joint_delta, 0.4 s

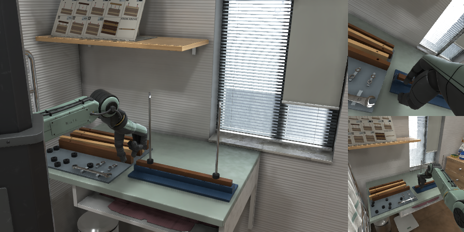R joints 65 -8 106 9 -59 -6, 318 -381 841, 9 2 -100, 52 -86 3, 15, tips 20 32 148, 20 80 150, 8 52 90, -14 48 80. Torso joints 751. Base. Camera -745 -152 1342, 89 -33 -31, -34 -94 1

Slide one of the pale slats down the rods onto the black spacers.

R414571423465500503499t500500500i499500500m500500500r500500500 B500500500
